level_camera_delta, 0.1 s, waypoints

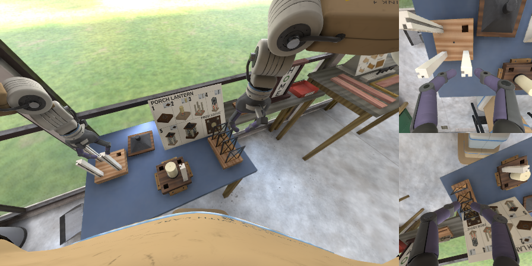R 151 364 289, 0 100 0, -100 0 3, 19, tips 0 -18 146, 0 18 146. L -425 515 270, 0 100 -1, 92 0 38, 34, tips 0 25 146, 0 -25 146. Base. Camera 709, 0 80 60, 100 0 0

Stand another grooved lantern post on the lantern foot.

R501500500500500500501t500500500i500500500 L500530500499504501501t500501500 B500500500
